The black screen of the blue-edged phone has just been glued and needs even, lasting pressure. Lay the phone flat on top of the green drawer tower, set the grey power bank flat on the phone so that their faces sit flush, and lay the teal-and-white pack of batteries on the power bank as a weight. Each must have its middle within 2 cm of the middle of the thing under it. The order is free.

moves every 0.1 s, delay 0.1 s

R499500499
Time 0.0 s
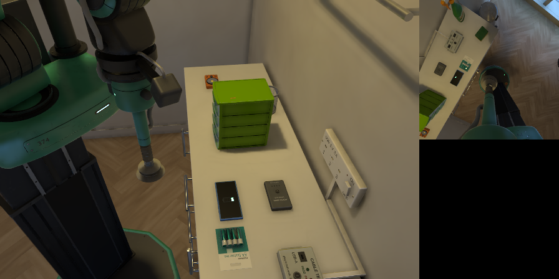C543 R474590328502600492425496434040e413483368

R501505503500501500500
R503513508500503499500
R506525515500507497500
R510534521501512495500
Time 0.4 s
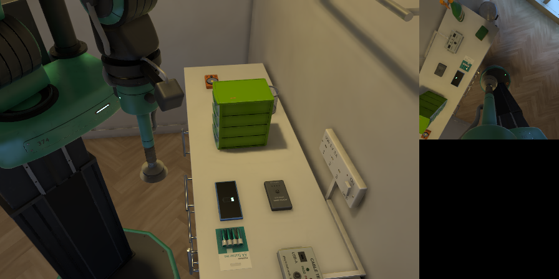C543 R476595331503600492422497438040e415484368

R512541527502515493500
R513543529502517492500
R513543529503518492500
R513543529504519493500
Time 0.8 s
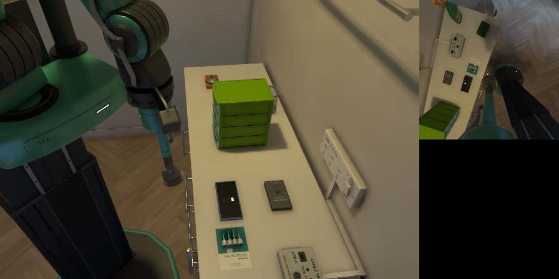C543 R482613343511599493410507458040e425486366

R513544529505519493500
R513544529505518494500
R513544529505518494500
R513545529505519493500
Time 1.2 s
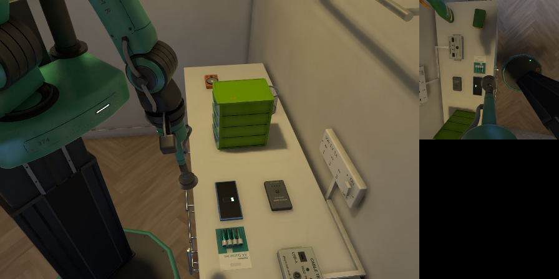C543 R488631356517598496403516484040e441493366

R513544527505518493500
R512542526505517493500
R513542528506517493500
R513543529507517493500
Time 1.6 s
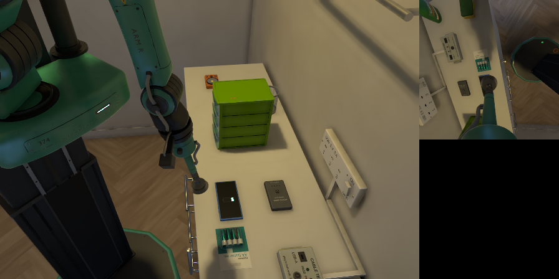C543 R493650367525597498404525510040e458507370

R512545528508517494500
R512545527508517494500
R512545527509517495500
R512546527509517495500
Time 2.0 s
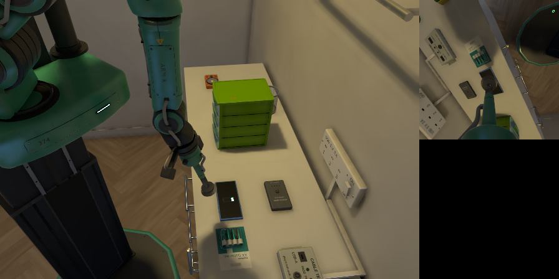C543 R499669379532595502411529536040e471526377

R512544525509515496500
R509539522507513498500
R508530518506509499500
R505521513504506499500
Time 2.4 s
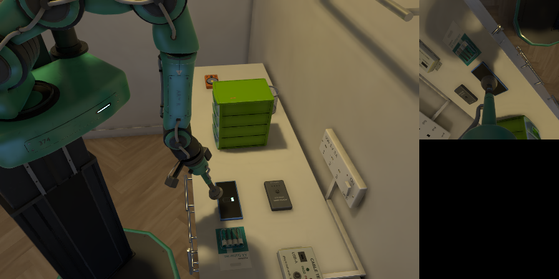C543 R503686389535594505421527555040e477543385

R503512507503503499500
R501505502
hold
R499499499500500500500
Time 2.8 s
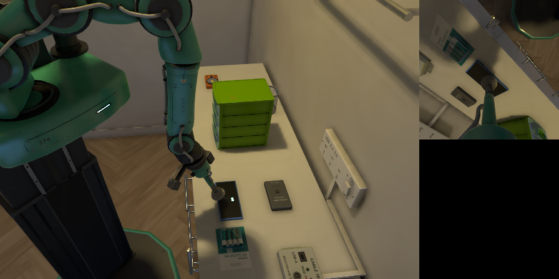C543 R505689391536593507423526558040e477547386

hold
R499499500
R501501501500500501500
R506506502500500502500
R512510504499499503500
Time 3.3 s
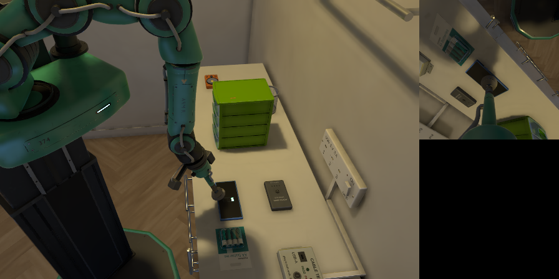C543 R506690391534594506422525558040e478547386

R516513505499499505500
R515514505499500505500
R512514503499500504500
R507512502
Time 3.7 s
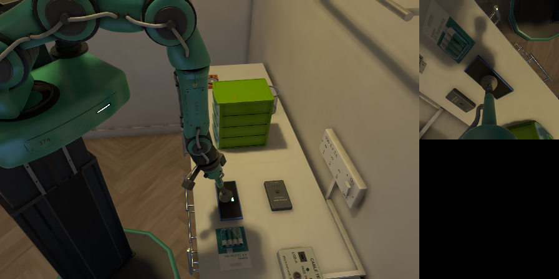C543 R512696393528596505420520557040e479553387

R507510501500500501500
R506508501
R505507501
R503505501
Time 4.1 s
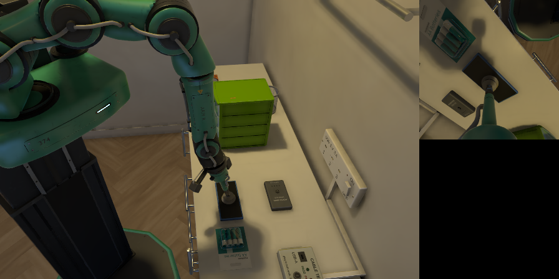C543 R515700394527596505420520557040e480557388

R501503500
hold
hold
R499500499500500500460
hold
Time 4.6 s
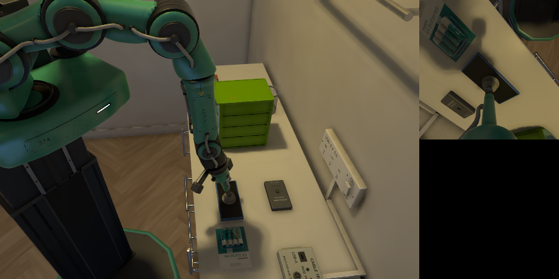C543 R515701394527596505420520557040e480558388

hold
hold
hold
hold
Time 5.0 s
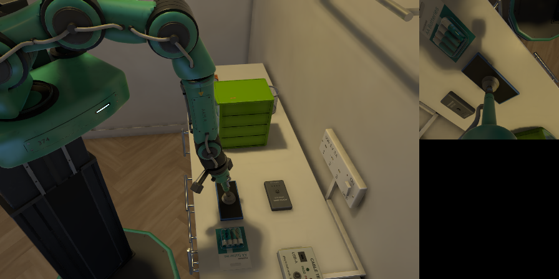C543 R515701394526596504420519557000e480558388

R502500500
hold
hold
hold
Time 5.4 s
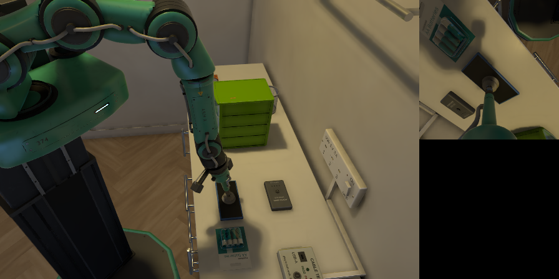C543 R515701394526596504420519557000e480558388

R500500499
hold
hold
R500500498
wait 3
R501493499
R501485500500499499500
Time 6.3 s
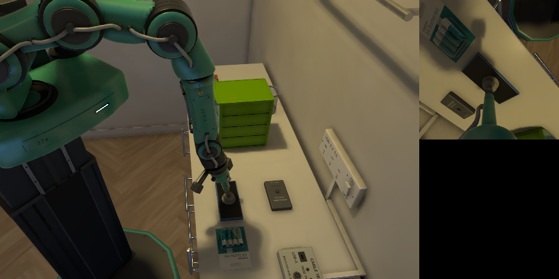C543 R515701394526596504420519557000e480557388

R502473502500495497500
R501465505499490496500
R502459508498485494500
R502458509497482492500
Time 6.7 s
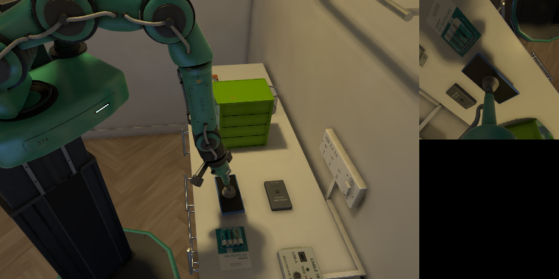C543 R515689395529595506416523549000e477545388

R502459510496482490500
R503459511496482490500
R504460513497483490500
R504460514497483489500
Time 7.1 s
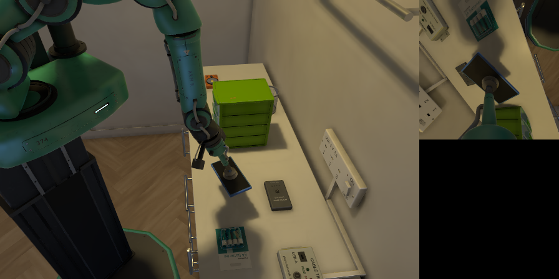C543 R516672400539592509410536525000e472531390

R504461516496482489500
R504462518496482490500
R505463520495482492500
R505464522495482494500
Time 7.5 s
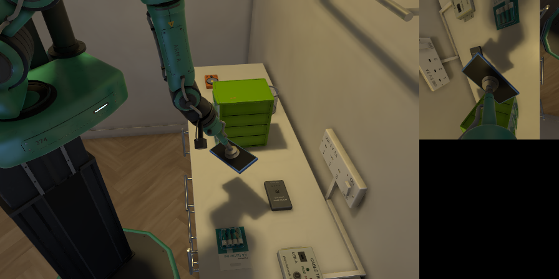C543 R516655407549586514413550500000e464519392

R506465525494481496500
R506467527494481497500
R506470531493481500500
R506474532493482502500
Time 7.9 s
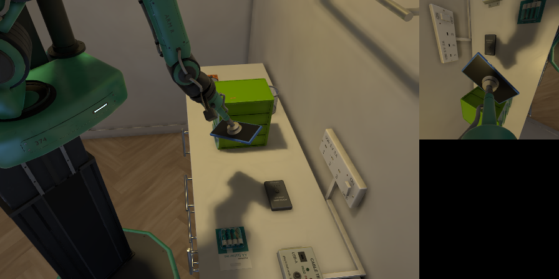C543 R518641418550585519420553473000e456509394

R506482528494485503500
R505490523496489503500
R504494519497491503500
R505493518497492503500
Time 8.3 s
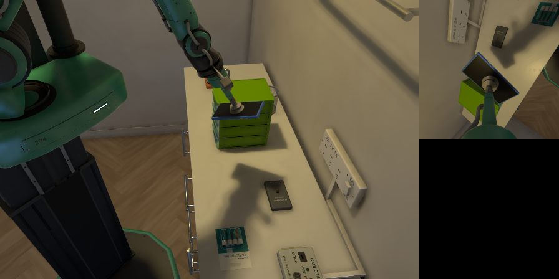C543 R519634428542589520424546454000e453507397

R505494523498490504500
R505496532500486505500
R505498540502484507500
R507502543502484510500
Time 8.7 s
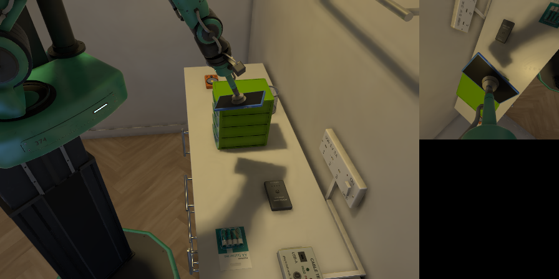C543 R521632439533592523430540440000e455510400

R508507544501484512500
R507512543501485513500
R507515541501486514500
R506517537501488512500
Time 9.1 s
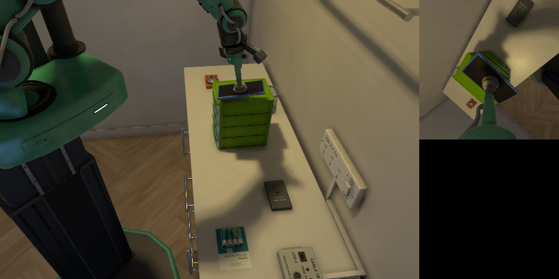C543 R523635456511596527438527426000e464524408

R505517532501490509500
R504514524501493506500
R503509515501496503500
R502504506
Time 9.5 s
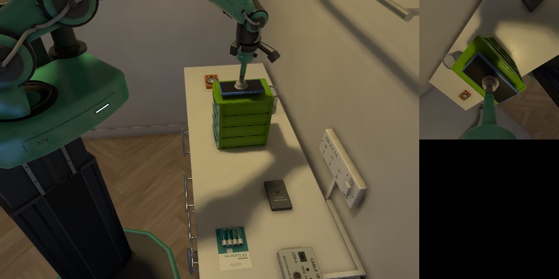C543 R524642469495597526445519418000e468540414

R501500501
Re503497500
R501499499501500501500
hold
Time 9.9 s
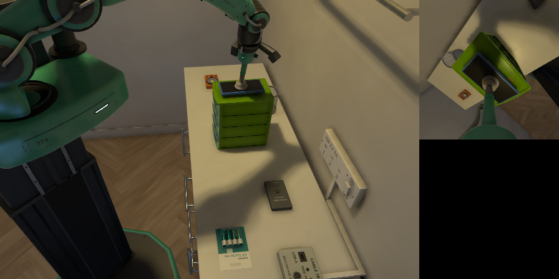C543 R524643469495596526446520418000e469540414

hold
hold
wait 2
R501500500
hold
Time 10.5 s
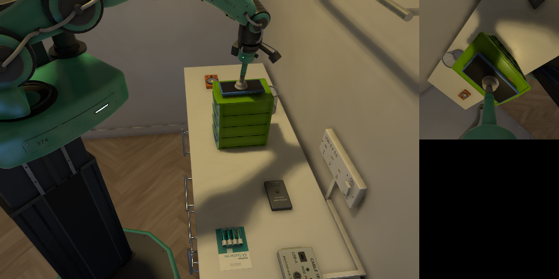C543 R525643469495596526446519418000e469541414

hold
hold
R502500500
R502501500
R503502499
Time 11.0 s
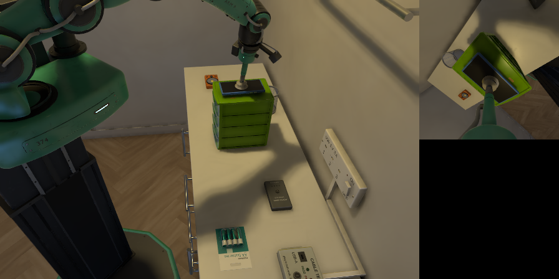C543 R525643470495596526446519418000e469541414

R503503499501501500500
R503503500
R503503500501501501500
R502502500
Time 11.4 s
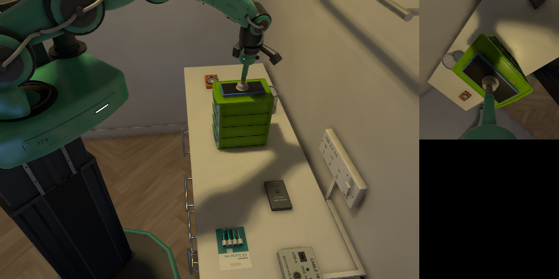C543 R526644470495596526444519419000e469543414

R501503499
R501503500
R500499499
R500499499
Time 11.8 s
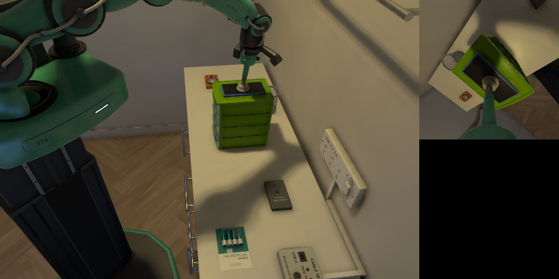C543 R526645470495596526444519419000e470544414

hold
hold
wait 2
R501500500500500500530
hold
